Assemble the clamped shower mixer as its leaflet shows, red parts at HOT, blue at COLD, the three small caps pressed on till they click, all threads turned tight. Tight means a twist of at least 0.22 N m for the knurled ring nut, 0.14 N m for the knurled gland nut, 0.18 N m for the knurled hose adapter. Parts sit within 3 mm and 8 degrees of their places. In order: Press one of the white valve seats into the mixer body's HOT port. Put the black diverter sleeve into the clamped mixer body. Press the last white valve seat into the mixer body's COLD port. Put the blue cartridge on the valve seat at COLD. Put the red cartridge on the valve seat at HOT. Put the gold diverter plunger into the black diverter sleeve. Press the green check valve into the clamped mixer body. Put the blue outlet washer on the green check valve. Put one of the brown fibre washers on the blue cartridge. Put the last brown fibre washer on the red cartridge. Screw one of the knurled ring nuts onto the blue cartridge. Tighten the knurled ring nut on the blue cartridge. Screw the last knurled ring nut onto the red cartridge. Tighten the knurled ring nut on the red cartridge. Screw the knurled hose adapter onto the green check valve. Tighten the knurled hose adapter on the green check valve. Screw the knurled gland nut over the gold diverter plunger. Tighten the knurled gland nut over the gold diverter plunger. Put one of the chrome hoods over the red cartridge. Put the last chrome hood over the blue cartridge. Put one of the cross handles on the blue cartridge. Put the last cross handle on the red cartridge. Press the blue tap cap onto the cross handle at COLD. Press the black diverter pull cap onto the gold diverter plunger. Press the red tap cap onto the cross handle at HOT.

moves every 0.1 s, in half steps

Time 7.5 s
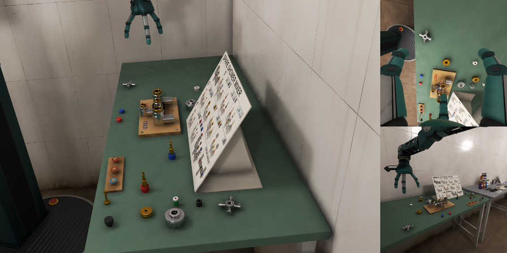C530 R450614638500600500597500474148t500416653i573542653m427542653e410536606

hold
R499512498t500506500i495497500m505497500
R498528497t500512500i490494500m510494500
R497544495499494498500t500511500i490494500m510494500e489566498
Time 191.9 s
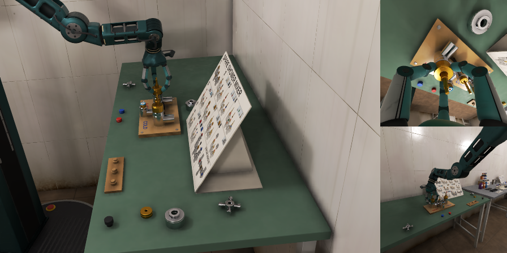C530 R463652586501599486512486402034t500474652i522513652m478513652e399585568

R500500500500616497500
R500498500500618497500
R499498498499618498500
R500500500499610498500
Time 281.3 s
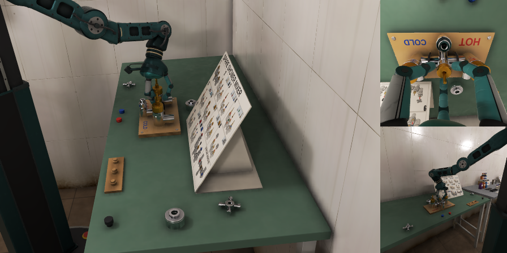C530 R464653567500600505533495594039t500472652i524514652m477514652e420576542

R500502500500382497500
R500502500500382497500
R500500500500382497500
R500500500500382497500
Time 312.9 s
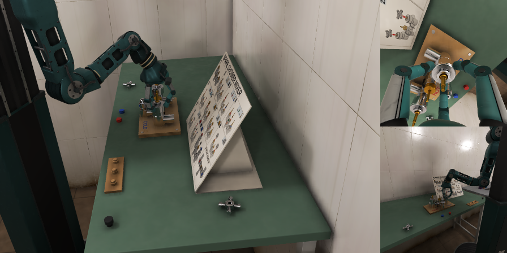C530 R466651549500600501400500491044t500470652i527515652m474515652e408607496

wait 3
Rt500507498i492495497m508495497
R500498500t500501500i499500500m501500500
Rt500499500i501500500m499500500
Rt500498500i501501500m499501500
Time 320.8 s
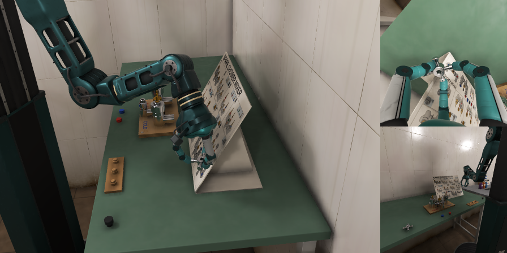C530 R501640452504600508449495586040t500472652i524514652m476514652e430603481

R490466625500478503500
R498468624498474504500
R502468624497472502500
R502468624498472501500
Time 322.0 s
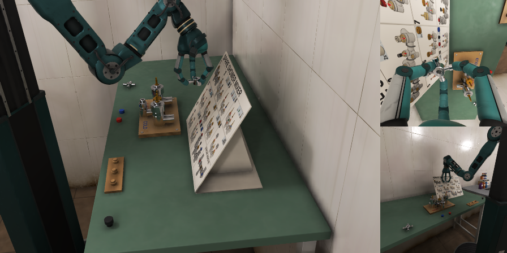C530 R499619532500600500410500544040t500472652i524514652m476514652e437597511

R491476597500482500500
R492494572500488500500
R495514548500492500500
R497530524
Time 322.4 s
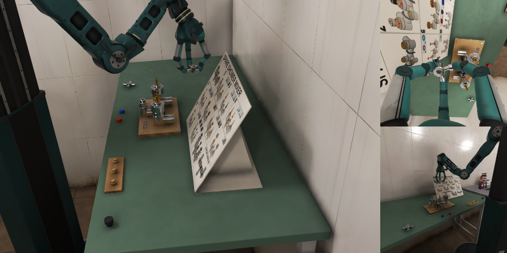C530 R498617549500600499406500535040t500472652i524514652m476514652e438594519

R499536508
R500524500
R499508498
Ri487491495
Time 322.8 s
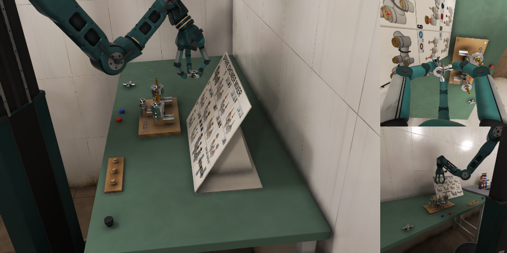C530 R498622550500600500406500534040t500472652i524514652m476514652e437595518

Ri487491495
Ri487491495m513492495 B500500499
Ri487491495m513492495 B498500493
Ri487491495m513492495 B493500482
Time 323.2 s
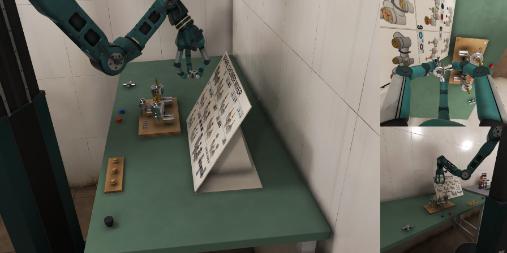C530 R498622549500600500406500535040t500472652i524514652m476514652e437595518

Ri487491494m513492494 B488500470
Ri487491494m513491494 B484500461
R496496498i487491494m513491494 B481501452
R499498498i487491494m512492495 B478501443
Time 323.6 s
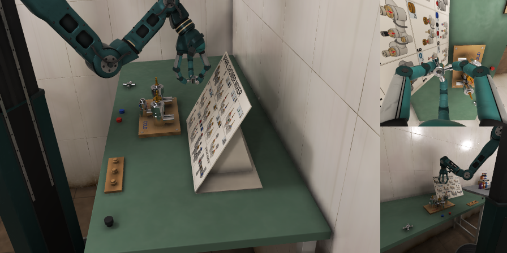C530 R498622536500600500412500547039t500472652i524514652m476514652e433595513

Ri488491494m512492495 B475501437
Ri488491494m512491495 B473501432
Ri488491495m512491495 B473501429
Ri488491495m512491495 B473501427
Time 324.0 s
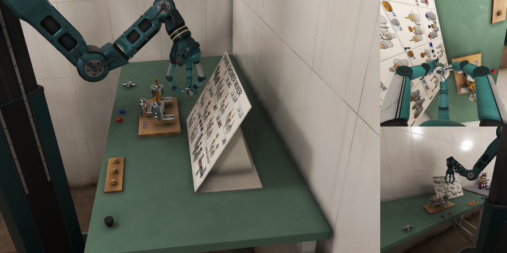C530 R494622516500600500424500565039t500472652i524514652m476514652e425595507

Ri488491495m512491495 B474501428
Ri488491495m512491495 B475501432
Ri488491495m512491495 B478501438
Ri488491495m512491495 B481501446
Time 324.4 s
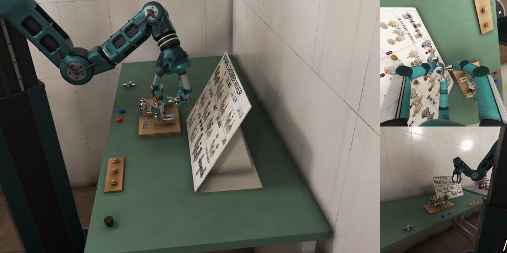C530 R485622498500600500439500579040t500472652i524514652m476514652e417595503

Ri488491495m512491495 B484501455
Ri488491495m512491495 B488500466
R500500500i488491495m512491495 B493500478
Ri488491495m512491495 B497500490
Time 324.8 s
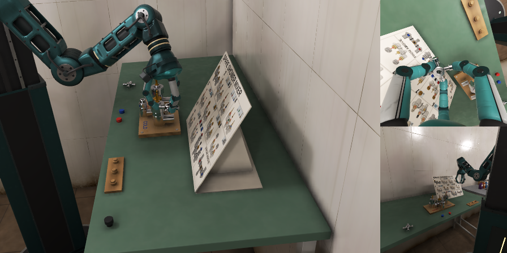C530 R480622490500600500447500585040t500472652i524514652m476514652e412595502

R503500500i488491495m512491495 B494500505
Ri488490495m512491495 B486500523
Ri488490495m512491495 B476499543
R495496511497498500500i488490495m512491495 B468498559
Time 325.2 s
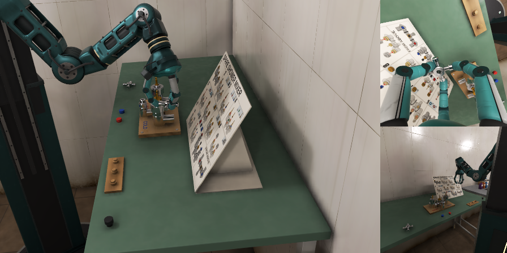C530 R479623500500600501443499582040t500472652i524514652m476514652e410595510

R495496513i488490495m512491495 B463498568
Ri488490494m512491495 B462498569
Ri488490494m512491495 B464498566
Ri488490494m512491495 B469498557
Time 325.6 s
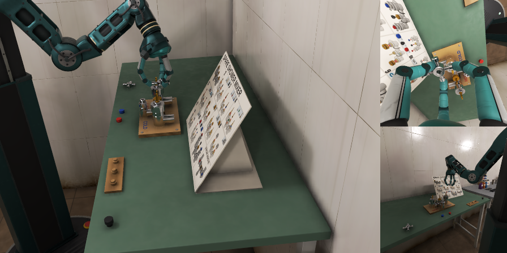C530 R469622538500600499428501569039t500472652i524514652m476514652e401595533

Ri488490495m512491495 B478499542
Ri488490495m512491495 B489499523
R504500495i488490495m512491495
R504502492i488490495m512491495
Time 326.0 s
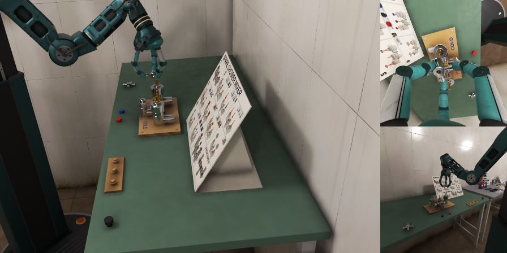C530 R464622552500600499422501563040t500472652i524514652m476514652e396595542

R504502492503502500500i488490494m512491494
Ri488490494m512491495
R497498502500500500500i488490494m512491495
Ri488490495m512491495
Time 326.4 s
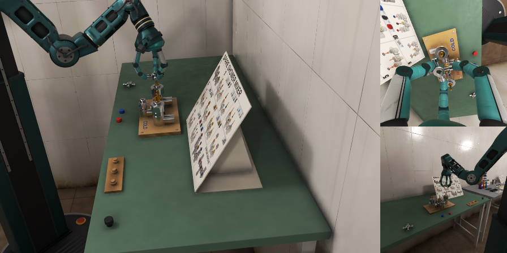C530 R464622551500600500423500564039t500472652i524514652m476514652e396595541

Ri488490495m512491495
Ri488490495m512491495
Ri488490495m512491495
Ri488490494m512491495
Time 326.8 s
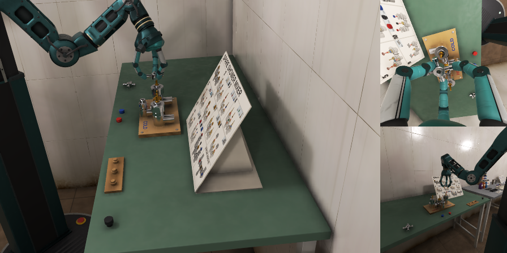C530 R464622551500600500423500563040t500472652i524514652m476514652e396595541

R498504501i488490494m512491495
R498518501i488490494m512491495e500518500
R498536501i488490495m512490495e500536500
R499544498i488490495m512490495e500544500
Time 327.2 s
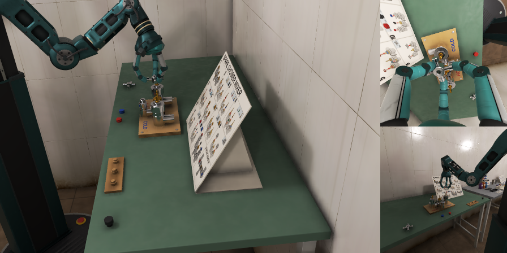C530 R464627551500600500423500563039t500472652i524514652m476514652e396599541

R502540499i488490495m512490495e500542500
R502528499i488490494m512490494e503534500
Ri488490494m512490494
Ri488490494m512490494
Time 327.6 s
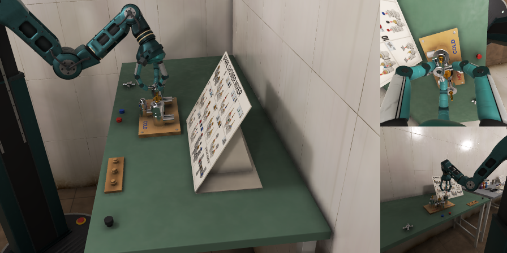C530 R464633551500600500423500563039t500472652i524514652m476514652e396606541

Ri488490495m512490495
Ri488490495m512490495
Ri488490495m512490495
R500502500i488489494m512490494
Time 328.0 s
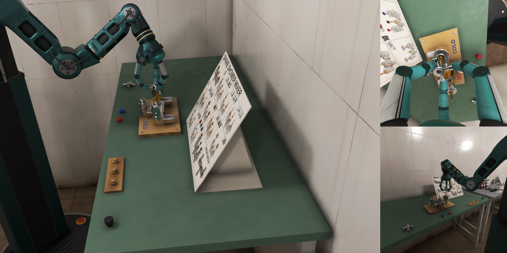C530 R464633551500600500423500563040t500472652i524514652m476514652e396606541

R499504498i488489494m512490494
R496508498499502498500i488489494m512490494
R496514498i488489494m511490495
R497518500i488489494m511490495
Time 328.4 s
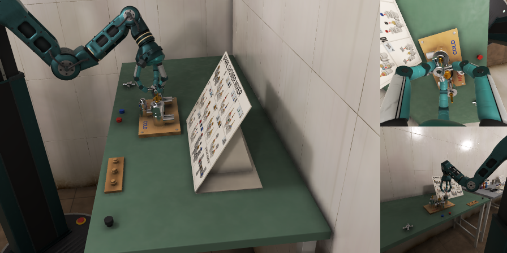C530 R464635550500600499423501564039t500472652i524514652m476514652e395606541

R500518500i488489495m511490495
R502518499i488489495m511490495
R500524500i488489495m511490495
R500530500i488489494m511490495
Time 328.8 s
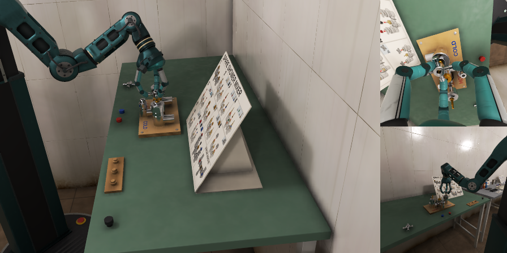C530 R464640550500600499423501564039t500472652i524514652m476514652e394607540

R500526500i488489494m511490495
R500518500i488489494m511490495
Ri488489494m511490495
Ri488489494m511490495
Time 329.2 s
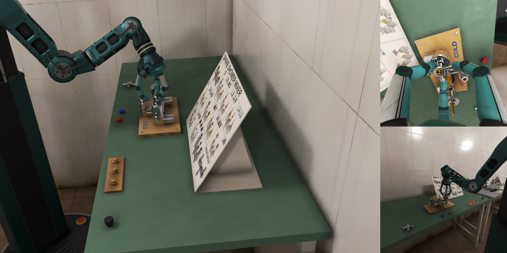C530 R464643550501600499423501564039t500472652i524514652m476514652e392608540

R500500500i488489494m511490495
Ri489489494m511490495
Rt500508497i492492496m508493496
Rt500502499i498498499m502498499
R500498500t500499500i501500500m499500500
Rt500499500i501501500m499501500
Rt500498500i501501500m499501500
Rt500498500i502501500m498501500
Rt500495500i505503500m495503500
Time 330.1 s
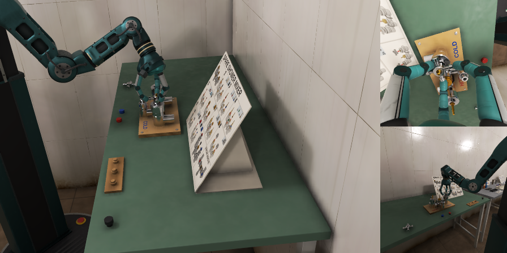C530 R464643551501600499423501564046t500468653i527516653m473515652e392608540

Rt500496500i504502500
Rm497502500
hold
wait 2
R498482501t500497500i503502500m497502500
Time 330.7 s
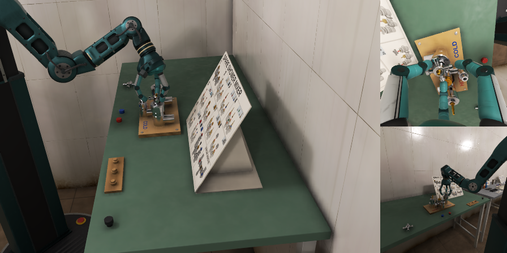C530 R464643551501600499423501564054t500465653i530518653m470518653e392608540

R496464508500496500500
R488458528500486500500
R477466551501478502500
R463484580501466502500
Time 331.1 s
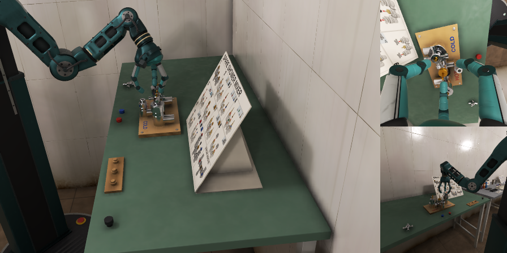C530 R462636556501600500418501557060t500462653i533519653m467519653e393607542

R454502601500454500500
R448510610500450500500
R449514615501448502500
R449522615501448502500
